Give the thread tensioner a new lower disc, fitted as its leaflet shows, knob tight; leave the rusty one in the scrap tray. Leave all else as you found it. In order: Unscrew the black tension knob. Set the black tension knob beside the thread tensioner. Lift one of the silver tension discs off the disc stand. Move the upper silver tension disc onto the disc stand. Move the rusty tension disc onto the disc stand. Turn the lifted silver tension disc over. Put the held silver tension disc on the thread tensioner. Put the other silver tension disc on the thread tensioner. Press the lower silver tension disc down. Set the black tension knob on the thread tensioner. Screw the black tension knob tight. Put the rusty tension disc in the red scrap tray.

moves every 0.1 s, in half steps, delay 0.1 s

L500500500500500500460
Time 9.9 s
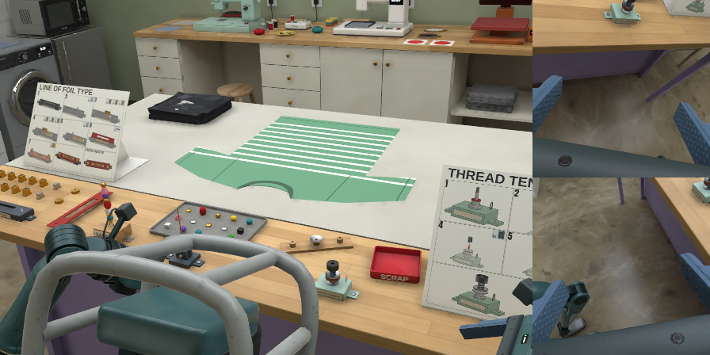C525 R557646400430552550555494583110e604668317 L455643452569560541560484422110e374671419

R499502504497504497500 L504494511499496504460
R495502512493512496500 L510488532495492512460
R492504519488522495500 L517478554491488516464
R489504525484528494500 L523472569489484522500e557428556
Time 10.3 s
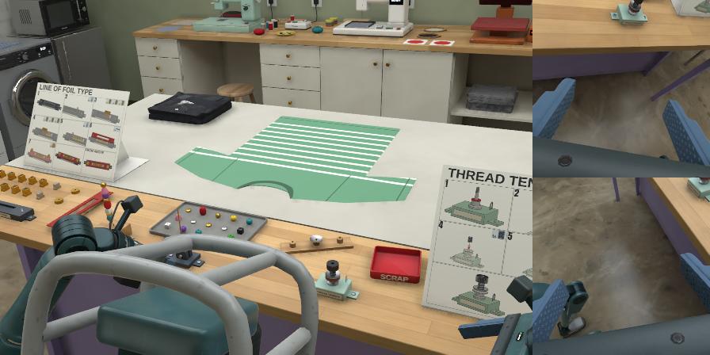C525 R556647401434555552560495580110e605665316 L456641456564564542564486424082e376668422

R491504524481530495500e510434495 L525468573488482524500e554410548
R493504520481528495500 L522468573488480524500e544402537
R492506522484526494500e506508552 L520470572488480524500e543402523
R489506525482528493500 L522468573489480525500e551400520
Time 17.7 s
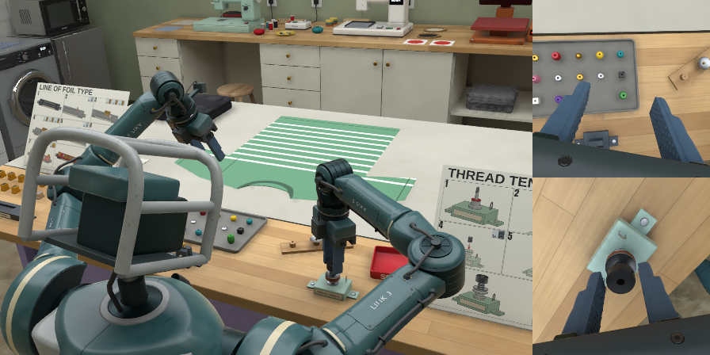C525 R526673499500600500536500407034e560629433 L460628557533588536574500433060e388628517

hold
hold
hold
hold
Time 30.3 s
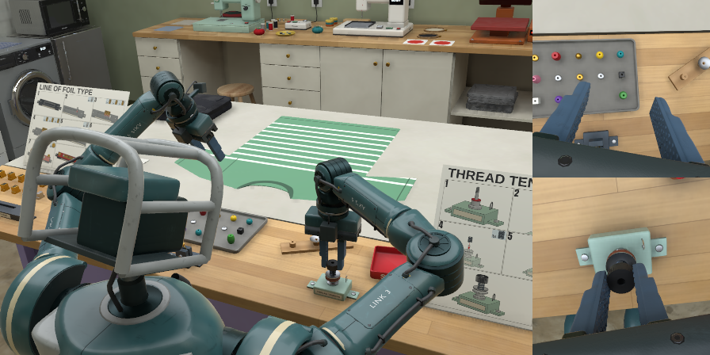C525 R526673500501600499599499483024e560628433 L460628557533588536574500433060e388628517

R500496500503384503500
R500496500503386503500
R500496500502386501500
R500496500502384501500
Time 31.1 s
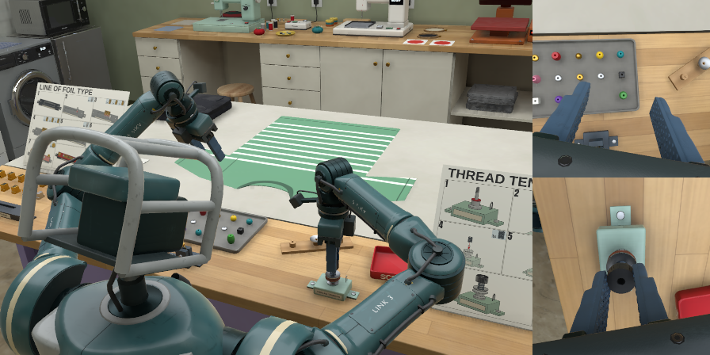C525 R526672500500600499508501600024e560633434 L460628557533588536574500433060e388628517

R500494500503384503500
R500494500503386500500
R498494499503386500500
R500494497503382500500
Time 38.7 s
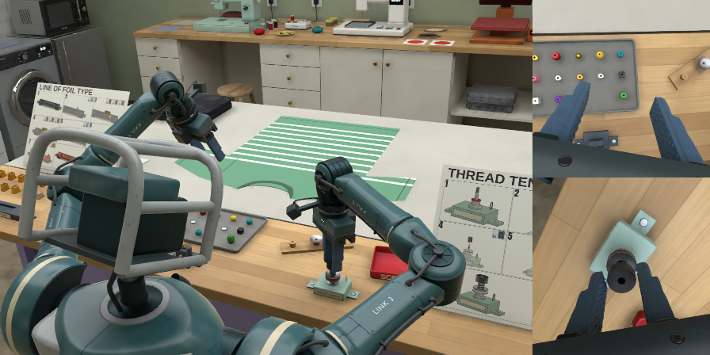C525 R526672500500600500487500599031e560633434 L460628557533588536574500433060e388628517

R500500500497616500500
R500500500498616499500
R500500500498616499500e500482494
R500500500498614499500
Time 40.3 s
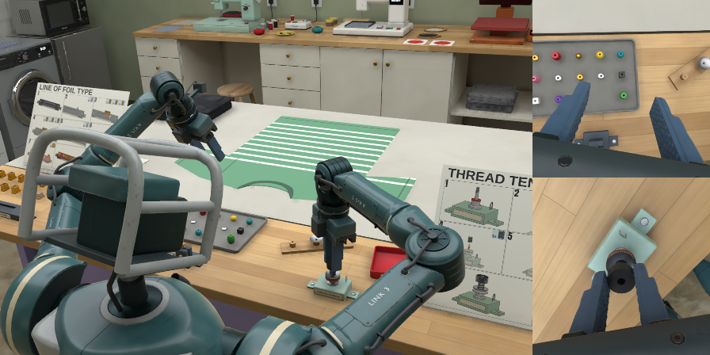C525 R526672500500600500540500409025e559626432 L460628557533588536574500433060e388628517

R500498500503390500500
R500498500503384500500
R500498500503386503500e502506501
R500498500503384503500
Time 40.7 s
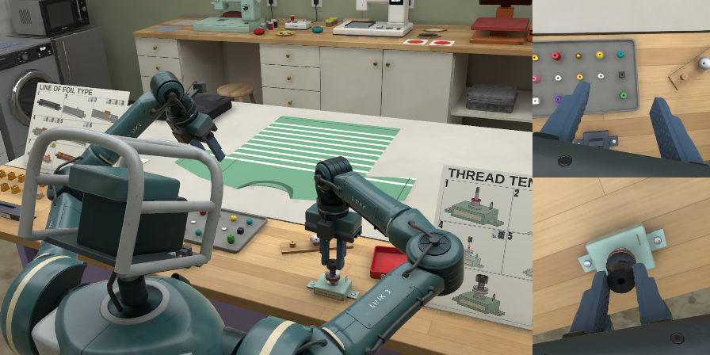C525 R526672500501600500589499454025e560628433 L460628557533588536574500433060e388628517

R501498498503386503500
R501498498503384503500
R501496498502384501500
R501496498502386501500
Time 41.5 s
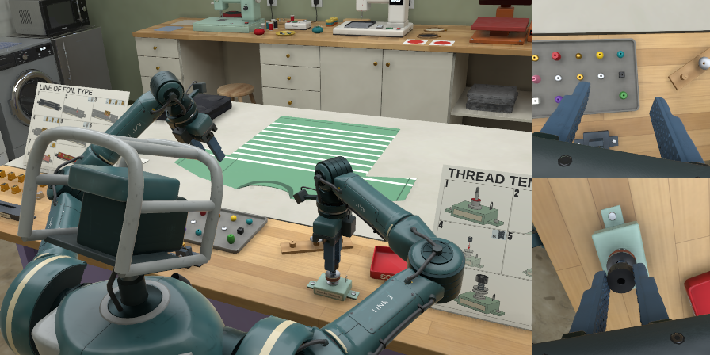C525 R526672500500600500538500593025e560633434 L460628557533588536574500433060e388628517

R501494498503384500500
R501494498503384500500
R501494498503384500500
R500494500502384501500
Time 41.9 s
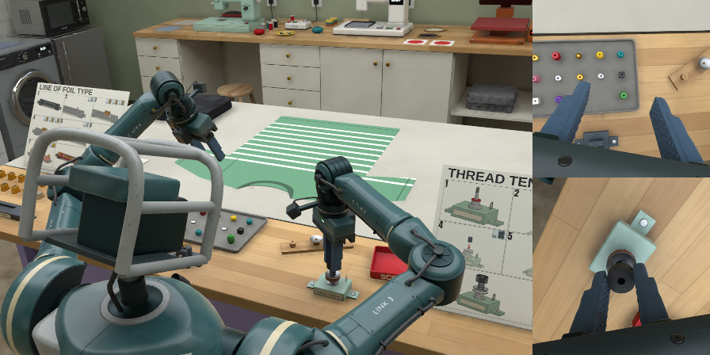C525 R526672500500600500448500585025e560634435 L460628557533588536574500433060e388628517

R500494500503384503500
R500492500503384503500
R500492500503386503500e500498500
R500492500504392501500
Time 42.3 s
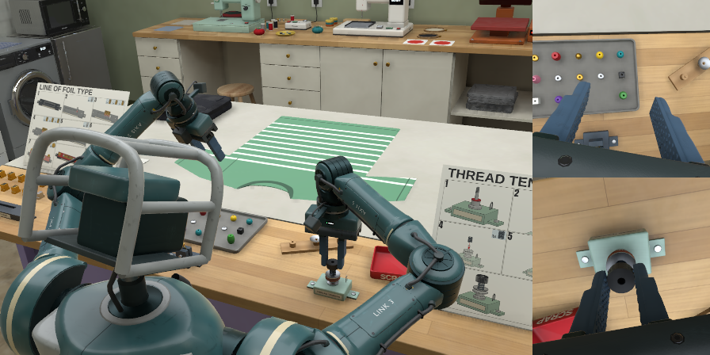C525 R526672500500600499402500519025e560636435 L460628557533588536574500433060e388628517

R500492500503430500500
R500492500502472501500
hold
hold
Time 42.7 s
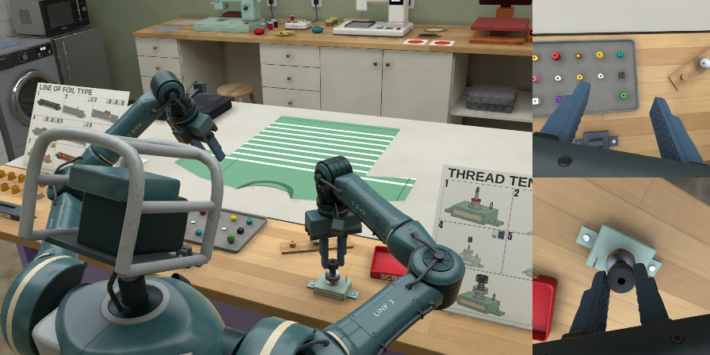C525 R526672500500600500403500477025e560636435 L460628557533588536574500433060e388628517

R500496500500502500510
R500498500500510500506
R498504499498548499500
R500510500497590500500
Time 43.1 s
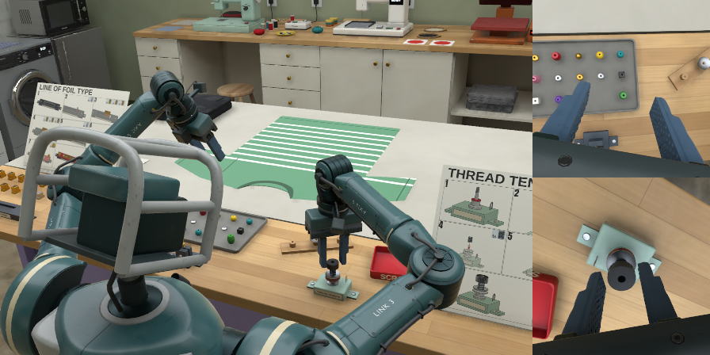C525 R526671500500600500401500484031e560636435 L460628557533587536574500433060e388628517

R500506500497610500500
R501504498498614499500
R501500498498614499500
R500500500498614499500e500488497
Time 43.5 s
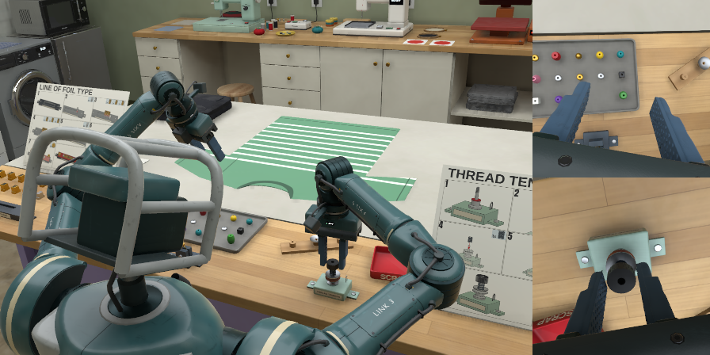C525 R526672500500600500419500558031e560635435 L460628557533588536574500433060e388628517

R500500500497614500500
R498500499497616500500
R500500500498616499500
R500500500498616499500
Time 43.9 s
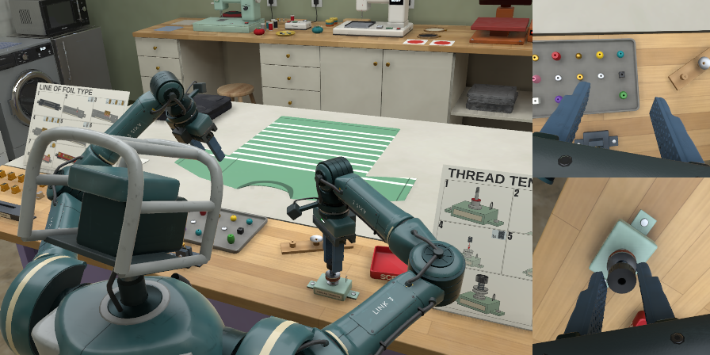C525 R526672499500600500477500597031e560634434 L460628557533588536574500433060e388628517

R500500500498614499500
R500500500498616499500
R500500500498616499500e498484496
R500500500497616500500
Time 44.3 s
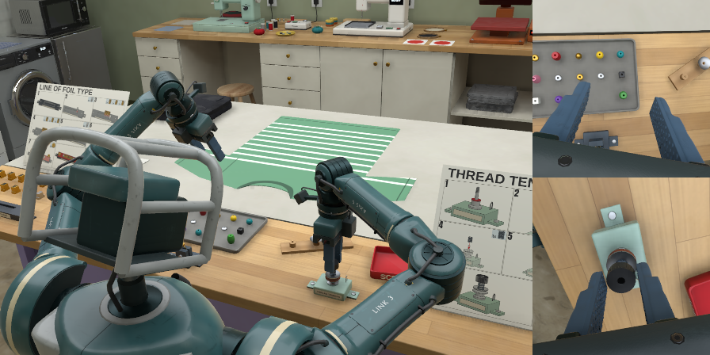C525 R526672499500600500565500576031e560631434 L460628557533588536574500433060e388628517

R500498500497614500500
R500500500498616499500
R499500502498616499500
R500500500498616499500
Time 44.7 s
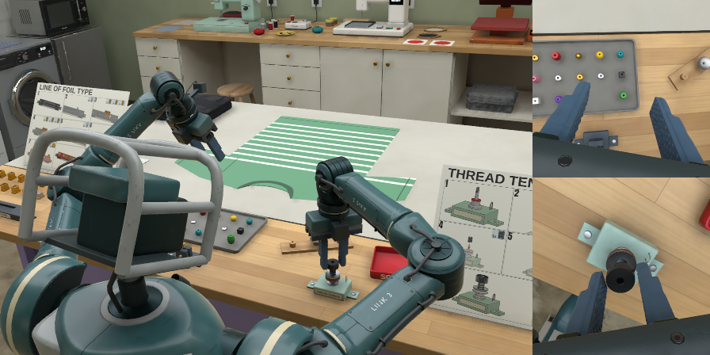C525 R526672499500600500600500504031e560629433 L460628557533588536574500433060e388628517

R500500500498614499500
R500500500498616499500
R500500500497616500500e497482497
R500500500497606500469
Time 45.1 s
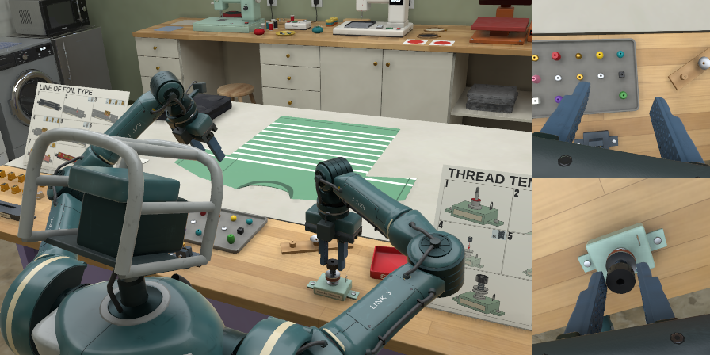C525 R526672499500600500570500429031e560627433 L460628557533588536574500433060e388628517

R500498500498570499500
R500500500500522500500
R500500500500460500500
R500498500502412501500
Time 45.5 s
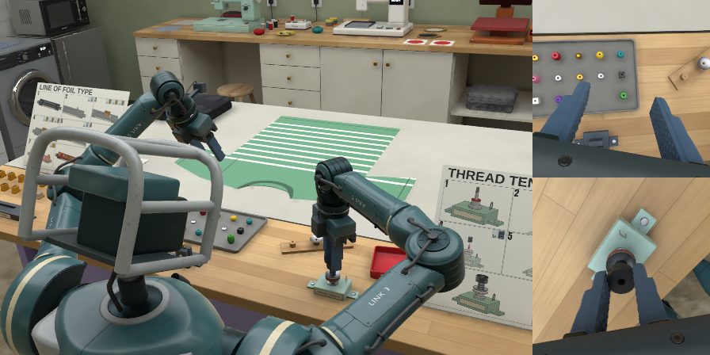C525 R526672500500600500540500408023e559626433 L460628557533588536574500433060e388628517

R500498500503390500500
R500498500503384500500
R500498500503384503500
R500498500503384503500
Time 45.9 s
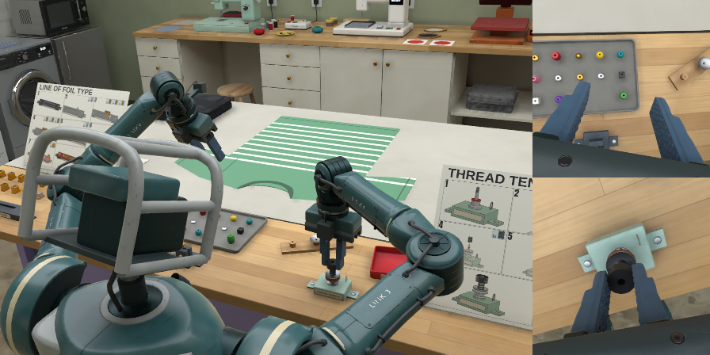C525 R526672500501600499593499463023e560629434 L460628557533588536574500433060e388628517

R500498500503386503500e504506495
R500496500503384503500
R501496498503384503500
R501496498503384503500
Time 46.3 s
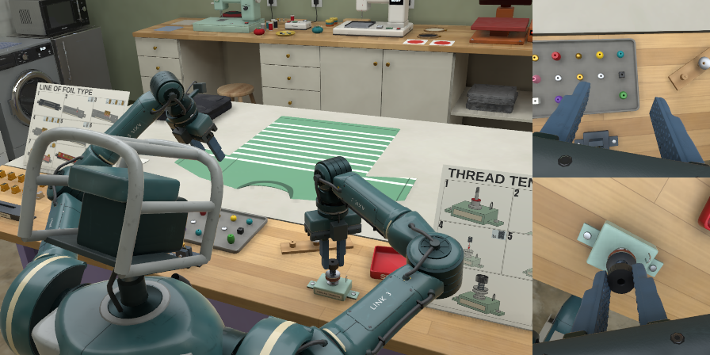C525 R526672500501600499590499544023e560631434 L460628557533588536574500433060e388628517

R501496498503386503500
R501496498503384503500
R501494498502384501500
R501494498502384501500
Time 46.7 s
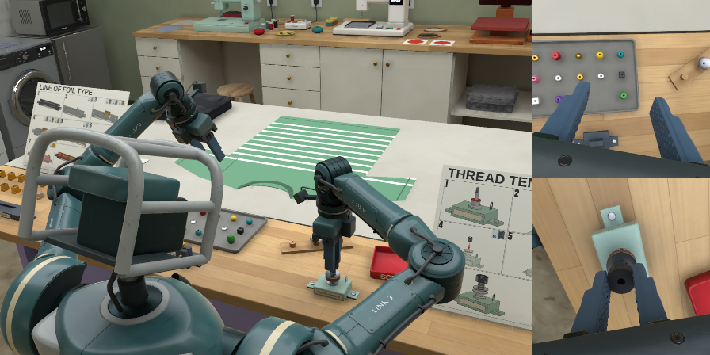C525 R526672500500600500528500596023e560633434 L460628557533588536574500433060e388628517

R501494498502384501500e500500500
R501494498502382501500
R500498500502382501500
R499502502502384501500
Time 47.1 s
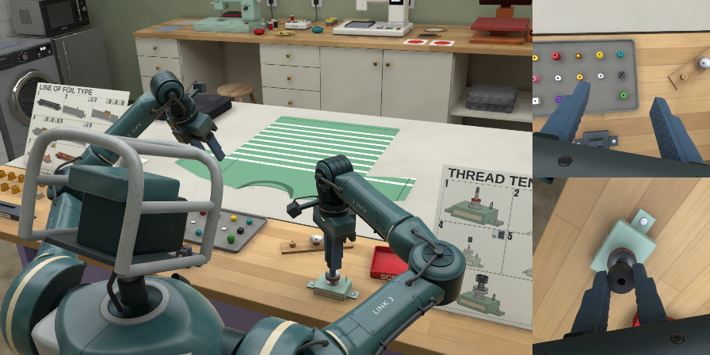C525 R526671499500600500448500586023e560634434 L460628557533587536574500433060e388628517

R500500500502384501500
R500498500503386500500
R500498500503386500500
R500500500502392501500
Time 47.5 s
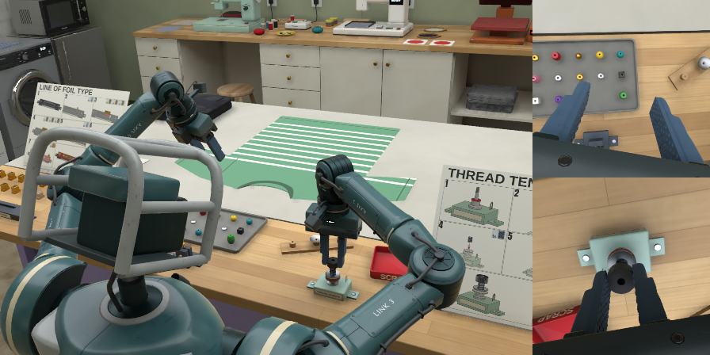C525 R526671500500600500402500519023e560636435 L460628557533588536574500433060e388628517

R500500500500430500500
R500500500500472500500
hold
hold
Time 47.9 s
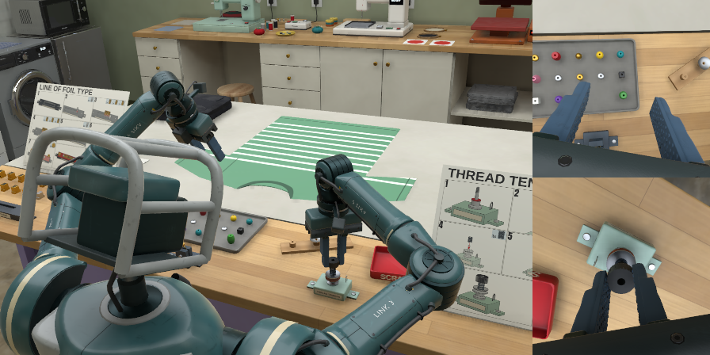C525 R526671500500600500403500478023e560637435 L460628557533588536574500433060e388628517

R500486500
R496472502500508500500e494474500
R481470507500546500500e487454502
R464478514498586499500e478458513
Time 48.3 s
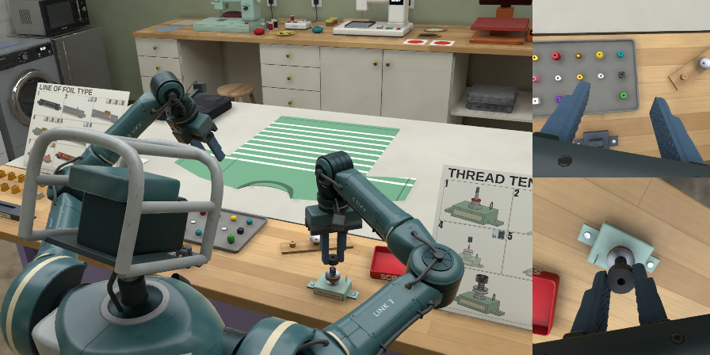C525 R525667500500600500402500483024e559632436 L460628557533588536574500433060e388628517

R447488523498608499500e468470528
R433498527497614500500
R427510528497614500500
R433520527498614499500
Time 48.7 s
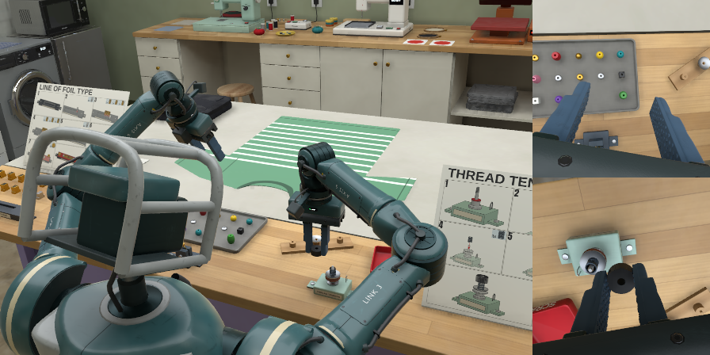C525 R515665504500600500412500547023e554628441 L460628557533588536574500433060e388628517

R453538518498612499500
R473556511500616500500
R489566504500614500500
R496568502497614500500e503516503
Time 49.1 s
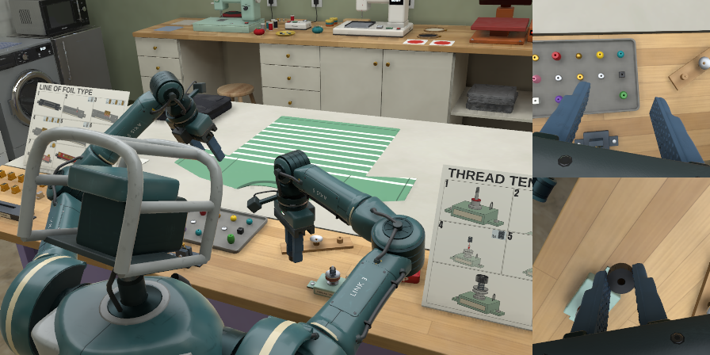C525 R505673508500600500473500596023e548628446 L460628557533588536574500433060e388628517

R500558500497614500500e503508500
R498548499498608499500
R500530497500568500500
R500518500500526500500
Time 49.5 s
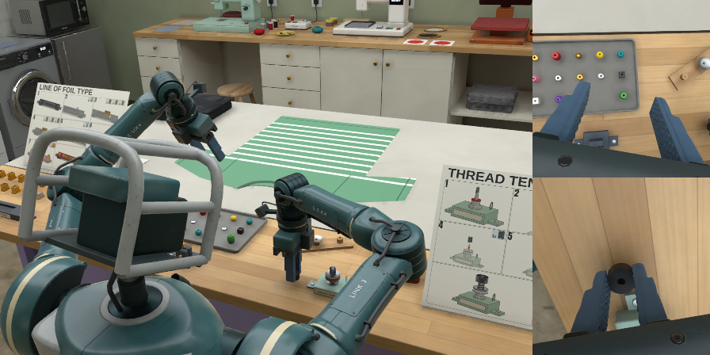C525 R504686508500600500556500583023e549631446 L460628557533588536574500433060e388628517

R502512501
R500510500500500500519
hold
hold
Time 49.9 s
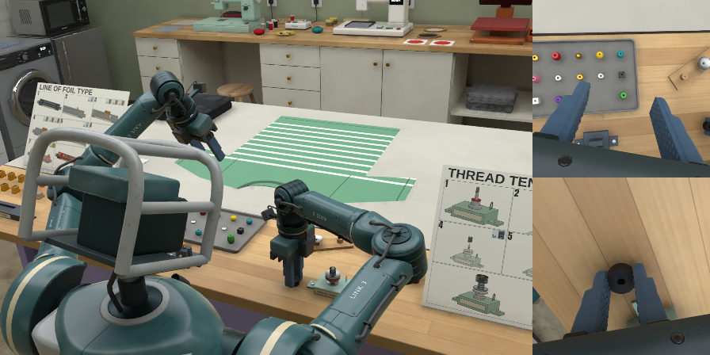C525 R505688508500600500561500580027e549632446 L460628557533588536574500433060e388628517

hold
hold
hold
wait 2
R500486500 L525514495500504500485
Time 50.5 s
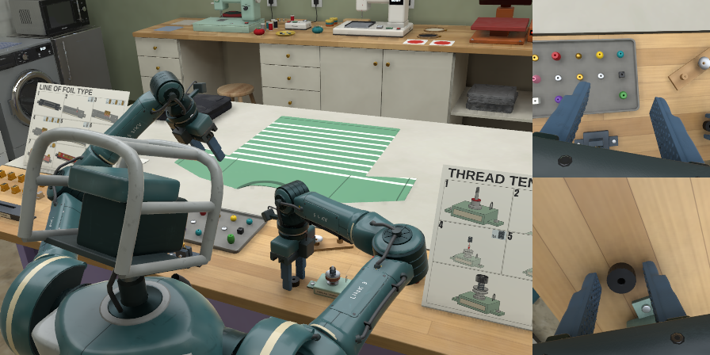C525 R505688508500600500560500580042e549632446 L460628557533588536574500433060e388628517

R499470502501500498500 L553530490500510500500
R500452506514500496500 L578546485499514502500
R504442508528500492500 L589554484499516502500
R508430506536500491500 L596558482499518502500
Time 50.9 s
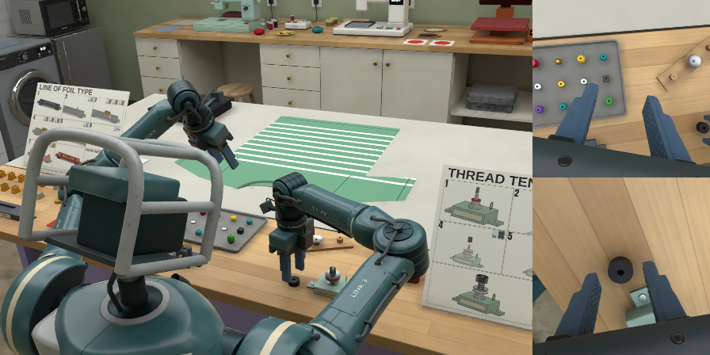C525 R505679509503599510560491579042e550627444 L475636554535588532568500426045e396631518

R513430503536500491500 L596556482500518500500
R529438496535500493500 L596556482500518500500
R547452485534508494500 L599558482500518500500
R560474475524542509500 L599558482499518502500
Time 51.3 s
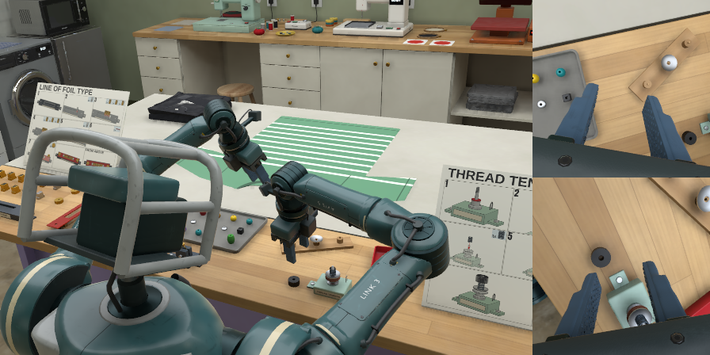C525 R510667508508593535560467573042e557622433 L495648551538589527557500418045e410635518

R563492469514576527500 L598556480500518500500
R561502468507594538500 L594558482500518500500
R555510468506598539500e530508449 L589562484500516500500
R538522477506598539500 L568566487500512500500
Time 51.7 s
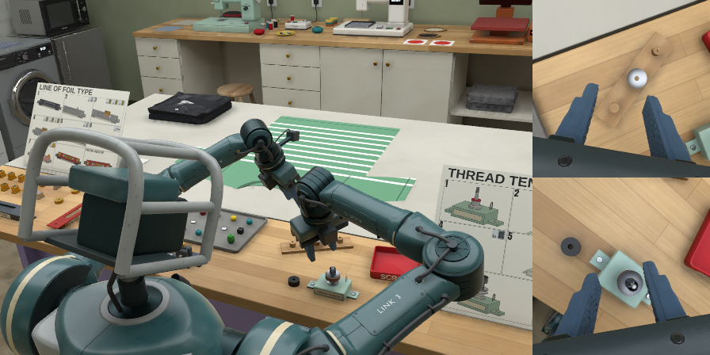C525 R522666502509592538593479529042e564623424 L513659547540589522548500412045e422638515

R520534488507592535500 L546570492500508500500
R508536496506560524500 L524568497
R503530500502522510500 L508556499
R500516500 L500530500
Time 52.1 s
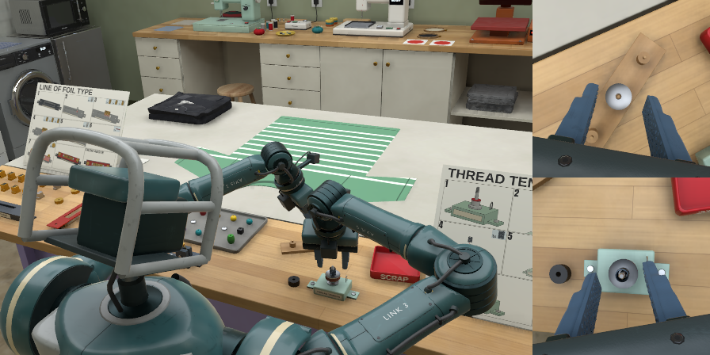C525 R526673500509592538597500477042e567627419 L521674546541589519543500410045e430645513

R498506499 L500510500
hold
hold
R500514500 L500516500500500500495
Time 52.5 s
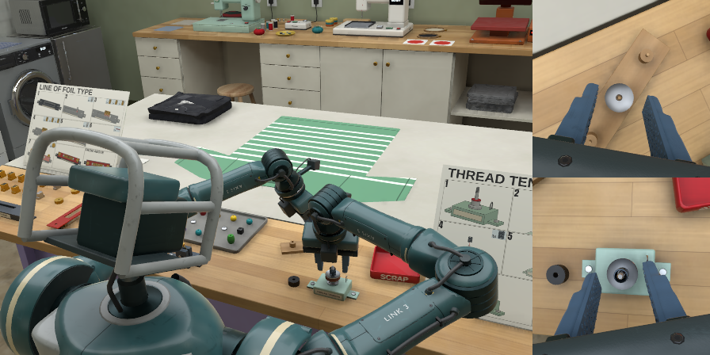C525 R526674500509592538597500478042e567627419 L521676546541589520543500410045e430646513

R500528500 L501534498
R502532501 L501542498
R502524501 L500534500
R500516500 L499522502
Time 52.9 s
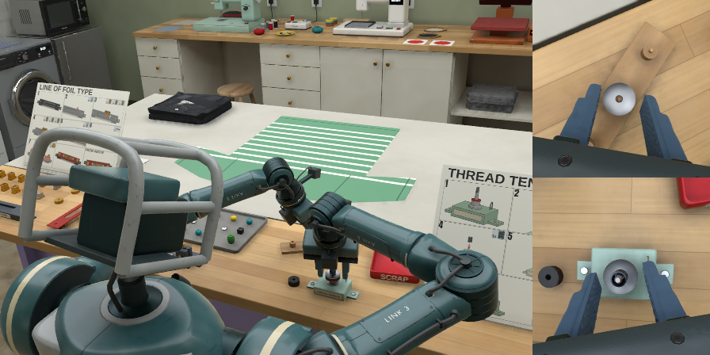C525 R526678500509592538597500478042e568629419 L522682545541589520543500410040e429649513

R500508500 L500510500
R500502500 L500504500
hold
R500500500500502500495 L500500500500500500495
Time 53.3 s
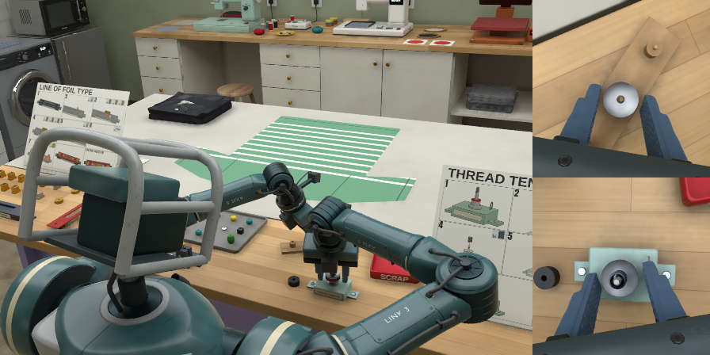C525 R526680500509592538597500478042e568630419 L522684545541589520543500410040e429651513

hold
R500500500500500500495
L500500500500502500495
R500500500500500500495
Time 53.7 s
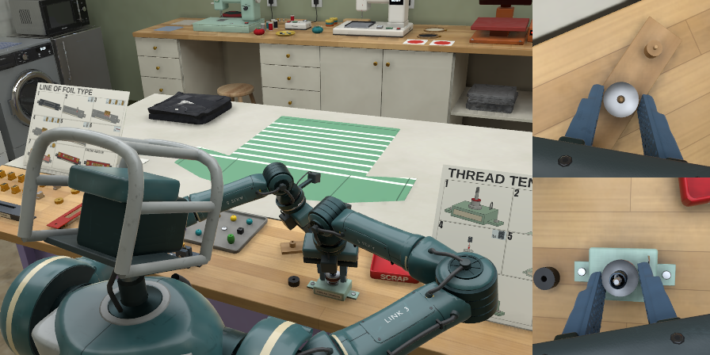C525 R526680500509592538597500477033e568630419 L522684545541589520543500410032e429650513

L500500500500500500495
hold
L500500500500500500495
R500500500500500500495
L500500500500500500504
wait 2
R500484500 L500476500
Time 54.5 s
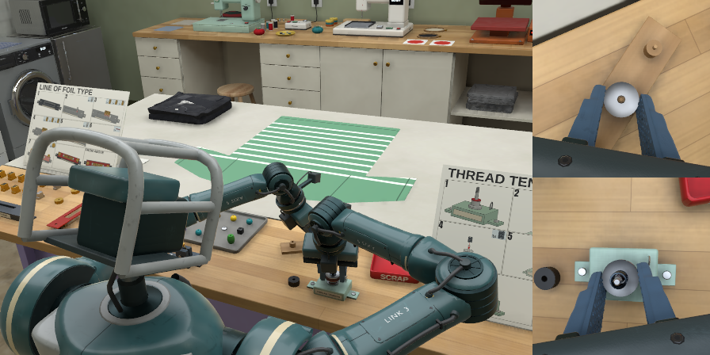C525 R526680500509592538597500477032e568630419 L522684545541589519543500410032e429650513

R500468500 L497450500
R500456500 L490426499498498499500
R502456501 L477420499493494496500
R502454510e490476505 L460428498483490496500
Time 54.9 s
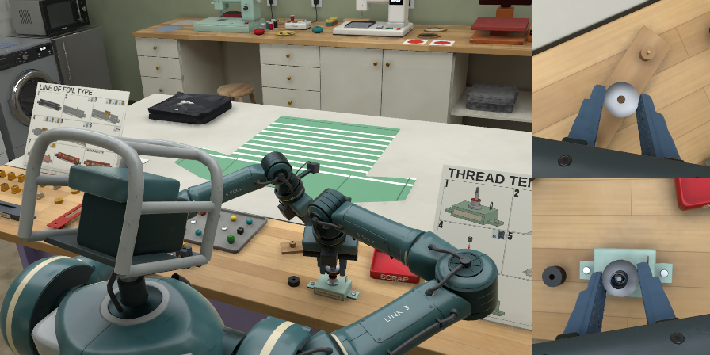C525 R526674500509592538597500477032e567627419 L520673545541589519544499410032e428644514

R502456523500502500500e486474514 L447442495474486491500
R508476549498508499500 L437452494469482490500
R515500573500512500500 L431458494469480490500
R519516589500514500500 L431458494468482491500
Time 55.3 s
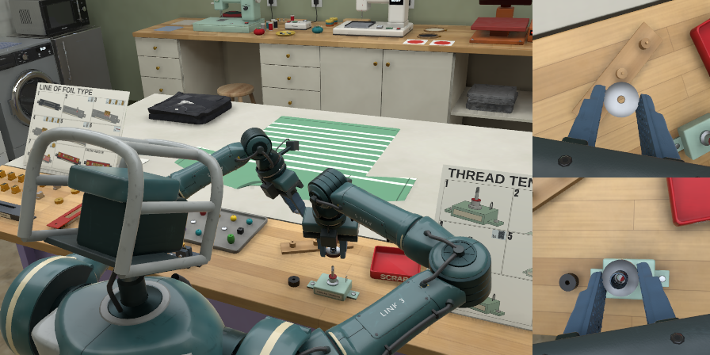C525 R527667507511592537596500473032e563624426 L509661544546589508553480418032e417642517

R521518596501516498500 L433458493467482490500
R519520595501516498500 L431456492468482489500
R518524591501514498500 L430456493469480490500
R516528577501510498500 L431456494469482490500
